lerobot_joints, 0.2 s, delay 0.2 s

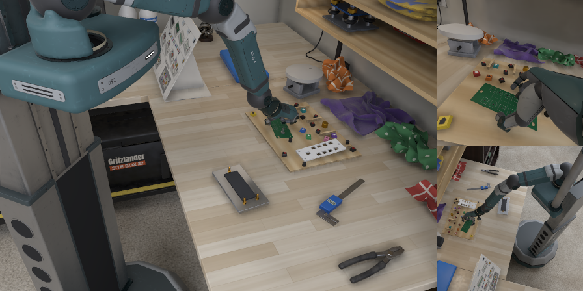R joints -61 97 59 -21 42, 351 604 23, -23 42 -88, 88 48 0, 42, tips 15 8 119, 15 86 119, 6 44 75. Torso joints 860. Base. Camera 567 -543 761, -29 75 -59, 93 37 2
{"j1.pos": -61.3, "j2.pos": 96.8, "j3.pos": 58.8, "j4.pos": -20.9, "j5.pos": 42.3, "grip.pos": 44, "thumb_x.pos": 15.2, "thumb_y.pos": 7.5, "thumb_z.pos": 118.6, "index_x.pos": 14.9, "index_y.pos": 86.2, "index_z.pos": 119.2, "middle_x.pos": 6.1, "middle_y.pos": 43.5, "middle_z.pos": 74.7, "t1.pos": 860.0, "forward.pos": 0.0, "left.pos": 0.0, "turn_left.pos": 0.0}

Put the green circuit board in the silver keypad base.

{"j1.pos": -61.3, "j2.pos": 99.1, "j3.pos": 55.8, "j4.pos": -20.3, "j5.pos": 42.5, "grip.pos": 44, "thumb_x.pos": 15.3, "thumb_y.pos": 7.7, "thumb_z.pos": 117.9, "index_x.pos": 15.5, "index_y.pos": 86.5, "index_z.pos": 119.2, "middle_x.pos": 6.1, "middle_y.pos": 42.7, "middle_z.pos": 74.2, "t1.pos": 859.8, "forward.pos": 0.3, "left.pos": 0.0, "turn_left.pos": 0.0}
